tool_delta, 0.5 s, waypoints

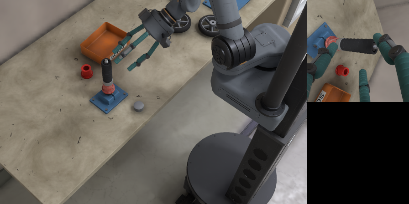R -63 1077 925, -71 59 -38, -22 -70 -68, 76. Base. Camera 2064, 3 82 57, 100 -4 0

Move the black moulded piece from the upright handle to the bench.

R497506575500500500500
